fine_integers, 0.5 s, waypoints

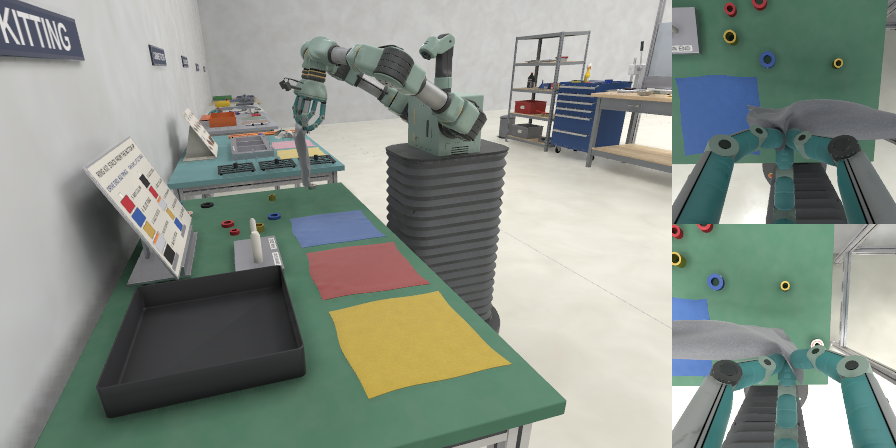R 557 -69 290, 26 0 -97, -49 -86 -13, 2, tips 0 -7 145, 14 7 143, 2 3 144. L 563 84 290, 26 0 -97, 48 -87 13, 1, tips 0 9 145, 8 -5 142, -7 -3 144. Base. Camera 799 1457 481, -21 -91 -37, -97 24 -5
55701,-6874,28976,-29459,7996,-3849,196,0,-744,14475,1448,711,14251,213,260,14385,56252,8378,28976,29495,7752,3826,142,0,871,14455,849,-471,14250,-696,-331,14374,0,0,0

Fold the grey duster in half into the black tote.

55670,-7109,28980,-29483,8004,-3717,184,0,433,13788,262,162,13597,1613,-923,13115,56222,8158,29009,29582,7779,3636,0,0,-284,13804,-358,174,13532,768,406,13431,155,1143,1
